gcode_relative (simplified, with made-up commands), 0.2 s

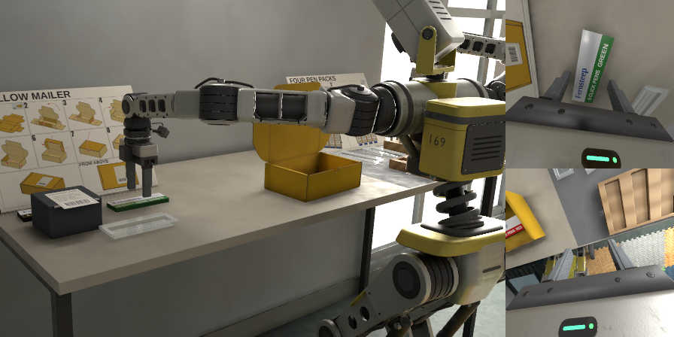R 296 -239 223, 17 1 -99, 7 -100 0, 65. L 419 587 43, 0 0 -100, -99 -16 0, 69. Base. Camera -903 1041 474, 83 -49 -26, -50 -86 4

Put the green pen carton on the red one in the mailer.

T2 G91 G1 X-0.4 Y0.1 Z-23.1
M100 (base) 0.3 0.0 0.0
